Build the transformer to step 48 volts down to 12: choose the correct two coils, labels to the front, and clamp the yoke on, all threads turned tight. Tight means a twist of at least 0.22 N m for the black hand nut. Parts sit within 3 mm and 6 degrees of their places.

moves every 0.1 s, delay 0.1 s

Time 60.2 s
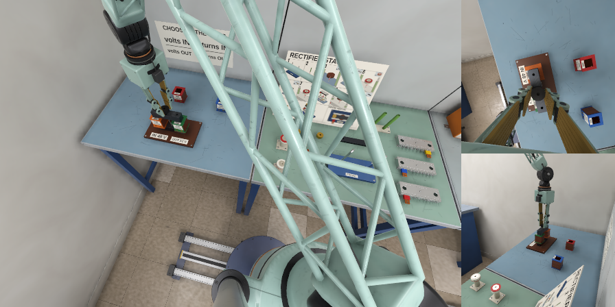C562 R431662391500600500562500578036e480490328

hold
hold
R499501500500495500513
R499501500500488500500
R499501500500475500500
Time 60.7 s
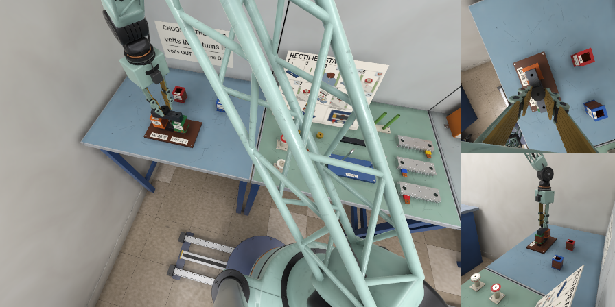C562 R431662391500600500564500577039e480490328

R500500500500464500500
R501500500500459500500
R500500500500458500500
R500500500500458500500
R500500500500458500500
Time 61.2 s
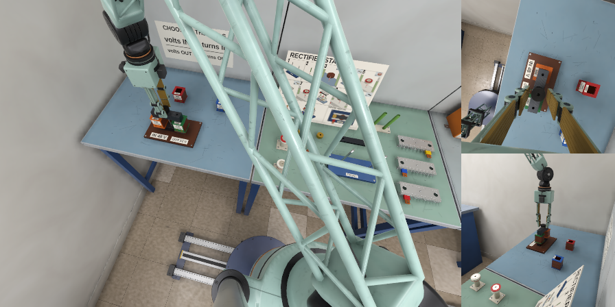C562 R431662391500600500502500600050e480490328

R500500500500458500500
R500500500500458500500
R500500500500458500500
R500500500500458500500
R500500500500459500500
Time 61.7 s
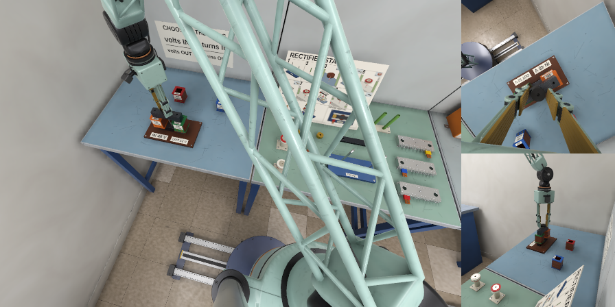C562 R431662391500600500431500573050e480490328

R500500500500459500500
R500500500500459500500
R500500500500458500500
R500499500500458500500
R500500500500458500500
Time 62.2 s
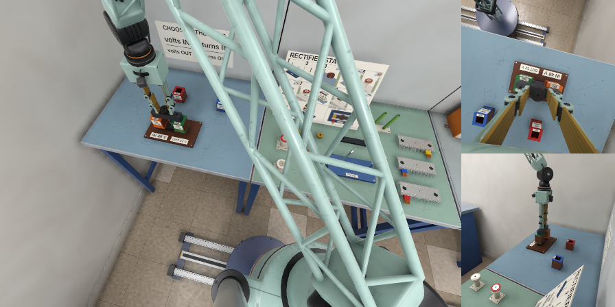C562 R431662391500600500400500504050e480490328

R500500500500459500500
R500500500500459500500
R500500500500458500500
R500500500500458500500
R500500500500458499500
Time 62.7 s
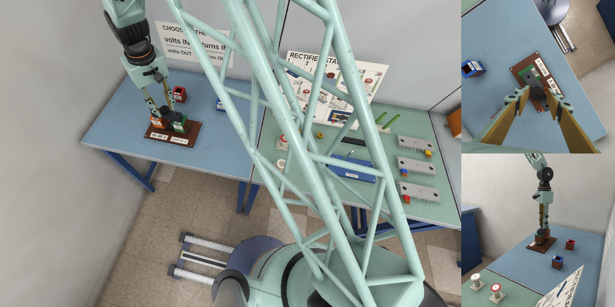C562 R431662391499600500425500433050e480490328

R500500500500459499500
R500500500500458500500
R500500500500458500500
R500500500500458500500
R500500500500459500500
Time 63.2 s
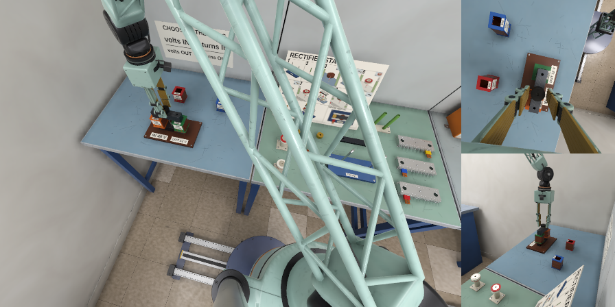C562 R431662391500600500501500400050e480490328

R500500500500459500500
R500500500500458500500
R500500500500458500500
R500500500500459500500
R500500500500459500500
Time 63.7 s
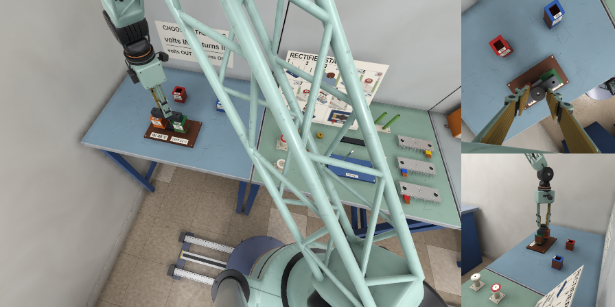C562 R431662391500600500565500424050e480490328

R500499500500458500500
R500500500500458500500
R500500500500458500500
R500500500500459500500
R500500500500458500500
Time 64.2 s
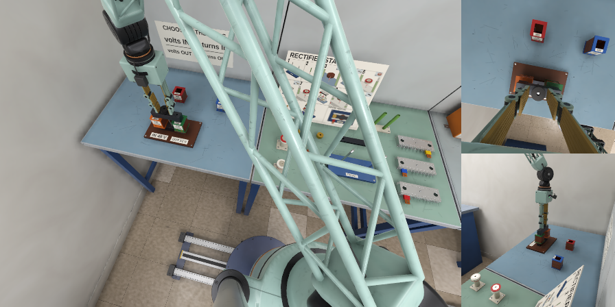C562 R431662391500600500600500490050e480490328

R500500500500460500500
R500500500500464500474
R500500500500475500500
R500500500500488500500
R500500500
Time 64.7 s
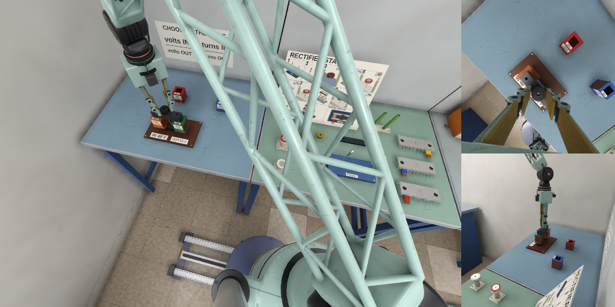C562 R431662391500600500587500549036e480490328

hold
hold
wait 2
R500500500500512500500
R500500500500524500500
R500500500500534500500
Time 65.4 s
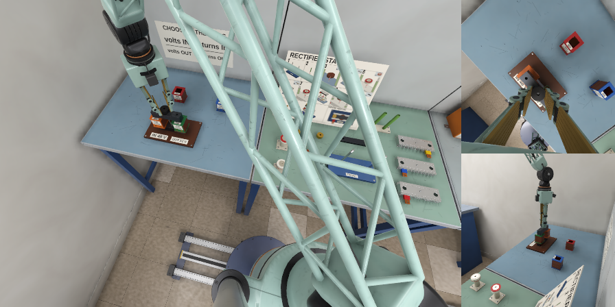C562 R431662391500600500590500544035e480490328

R500500500500539501500
R500500500500541501500
R500500500500542500500
R500500500500542500500
R500500500500542500500
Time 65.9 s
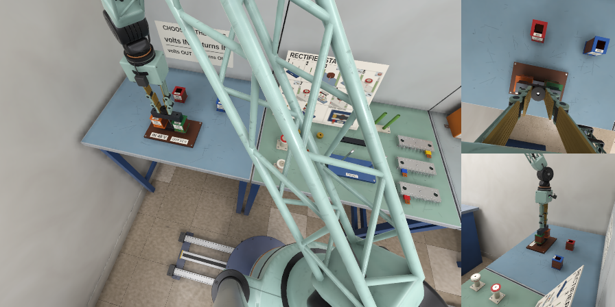C562 R431662391500600500597500475035e480490328

R500500500500541500500
R500500500500541500500
R500500500500542501500
R500500500500542500500
R500500500500541500500
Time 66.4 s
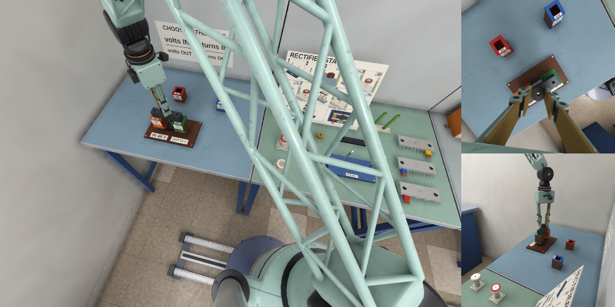C562 R431662391500600500546500411035e480490328

R500500500500541500500
R500500500500542500500
R500500499500542500500
R500500499500542500500
R500500499500542500500
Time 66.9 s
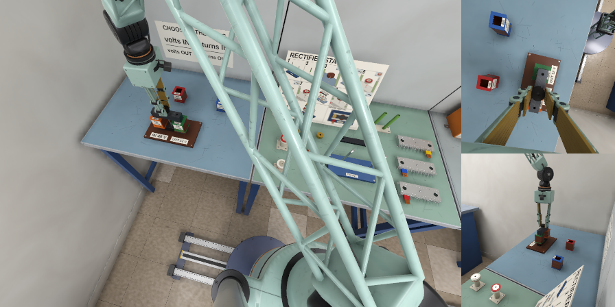C562 R431662391500600500479500402035e480490328

R500500499500541500500
R500500499500541500500
R500500499500542500500
R500500499500542500500
R500500499500542500500
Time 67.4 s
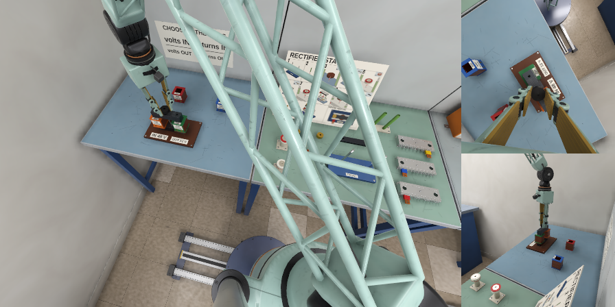C562 R431662391500600500417500445035e480490328

R500500499500541500500
R500500499500542500500
R500500499500542500500
R500500499500542500500
R500500499500541500500
